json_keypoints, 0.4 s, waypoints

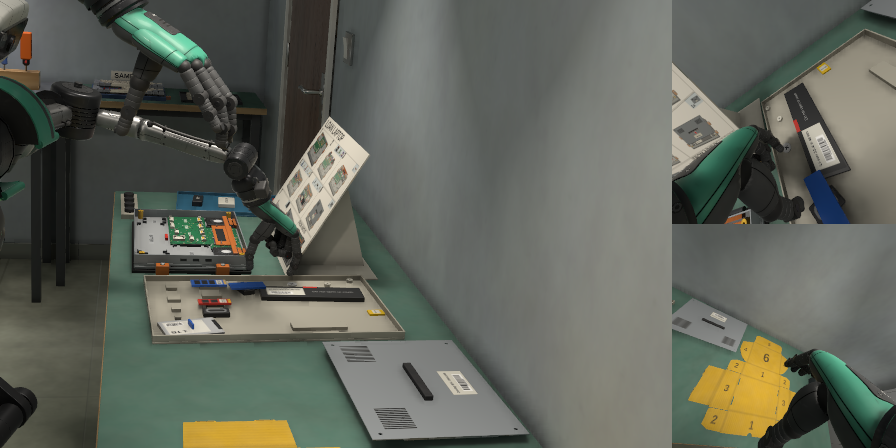R 438 -196 444, 0 0 -100, 100 0 0, 96, tips 15 -12 123, 21 106 124, 4 106 125, -13 107 122, -28 104 102. L 474 537 43, -16 -7 -98, -89 -41 17, 47, tips 15 -5 123, 15 -89 125, 6 -44 74, -10 -40 66, -21 -39 60. Base. Camera 681 -1266 658, -5 96 -27, 99 7 8
{"right": {"points": [438.0, -195.4, 563.7, 380.0, -195.5, 443.7, 496.0, -195.5, 443.7], "thumb": [15.0, -12.0, 123.1], "index": [21.1, 105.6, 124.2], "middle": [3.9, 106.3, 125.3], "ring": [-12.5, 106.7, 121.6], "little": [-28.1, 104.4, 102.2]}, "left": {"points": [492.9, 545.5, 161.3, 443.7, 523.2, 49.1, 503.7, 551.0, 37.3], "thumb": [15.2, -4.5, 123.2], "index": [14.9, -89.4, 124.5], "middle": [6.5, -43.8, 74.4], "ring": [-9.7, -40.3, 66.1], "little": [-21.3, -38.7, 59.5]}, "base": [0.0, 0.0, 0.000]}

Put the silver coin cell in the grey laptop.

{"left": {"points": [502.3, 547.2, 144.0, 447.7, 521.9, 34.9, 507.2, 549.4, 19.5], "thumb": [14.9, -4.7, 123.1], "index": [15.3, -89.9, 124.5], "middle": [6.5, -43.9, 74.1], "ring": [-9.7, -40.3, 65.7], "little": [-20.9, -38.7, 59.5]}, "base": [-0.1, 0.0, 0.000]}
